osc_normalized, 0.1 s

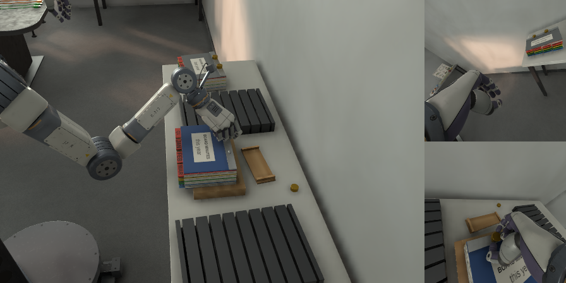R 560 -452 97, 20 -1 -98, 13 -99 3, 16, tips 17 25 107, 17 69 108, 6 44 74, -10 40 66, -21 39 59. L 499 291 283, 17 0 -99, -99 0 -17, 10, tips 15 -35 124, 21 -59 126, 4 -60 125, -12 -60 121, -28 -62 109. Base. Camera -105 -1003 818, 56 51 -65, 68 -74 0

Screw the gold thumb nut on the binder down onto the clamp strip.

[0.003, -0.001, 0.000, -0.015, 0.025, 0.344, 0.67, 0.000, 0.000, 0.000, 0.000, 0.000, 0.000, 0.000, 0.000, 0.000, 0.000, 0.000, 0.000, 0.000, 0.000, 0.000, 0.000, 0.000, 0.000, 0.000, 0.000, 0.000, 0.79, 0.000, 0.000, 0.000, 0.000, 0.000, 0.000, 0.000, 0.000, 0.000, 0.000, 0.000, 0.000, 0.000, 0.000, 0.000, 0.000, 0.000, 0.000]
